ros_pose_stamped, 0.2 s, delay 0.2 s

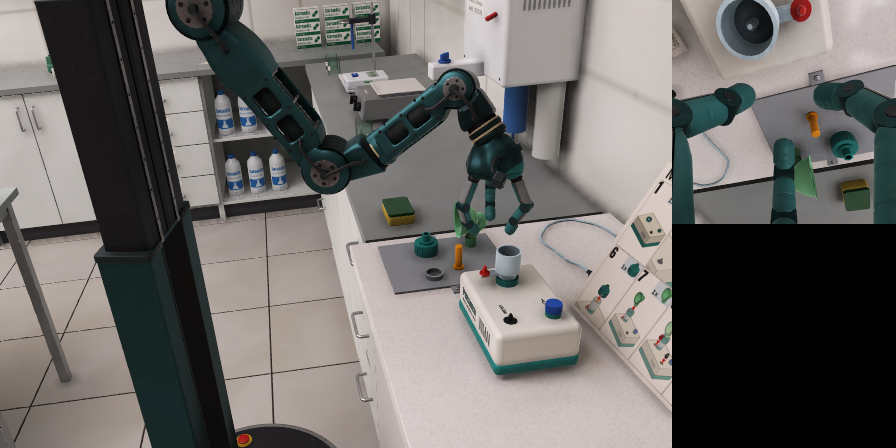R 554 -56 172, 1 0 -100, -84 54 -1, 51, tips 0 -33 153, 29 17 152, -29 17 153. Base. Camera 418 -1030 682, -13 88 -46, 99 11 -7
pose: {position: {x: 0.5541, y: -0.0559, z: 0.1717}, orientation: {x: -0.480, y: 0.877, z: -0.002, w: 0.002}}
gripper: {position: 0.0508}
thumb: {thumb_x: 0.0000, thumb_y: -0.0333, thumb_z: 0.1527}
index: {index_x: 0.0294, index_y: 0.0170, index_z: 0.1522}
middle: {middle_x: -0.0294, middle_y: 0.0170, middle_z: 0.1526}
base: {forward: 0.0000, left: 0.0000, turn_left: 0.000}

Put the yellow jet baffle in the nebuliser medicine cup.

pose: {position: {x: 0.5194, y: 0.0326, z: 0.1499}, orientation: {x: -0.571, y: 0.821, z: 0.000, w: -0.001}}
gripper: {position: 0.0510}
index: {index_x: 0.0294, index_y: 0.0171, index_z: 0.1522}
middle: {middle_x: -0.0294, middle_y: 0.0167, middle_z: 0.1526}
